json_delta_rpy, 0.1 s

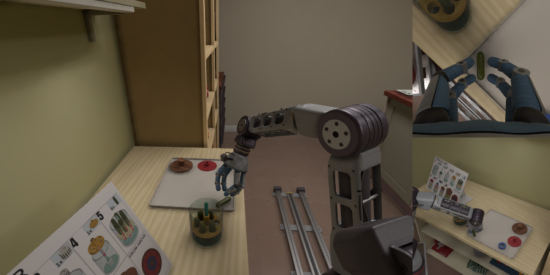R 775 -3 63, 4 47 -88, 100 -6 1, 23, tips 18 -20 147, 18 19 147, -18 19 147, -18 -19 147. Base. Camera 271 539 626, 68 -60 -42, -67 -74 -3

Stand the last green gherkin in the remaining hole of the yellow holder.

{"arm": {"position": {"x": -0.1, "y": -0.1, "z": -7.3}}}
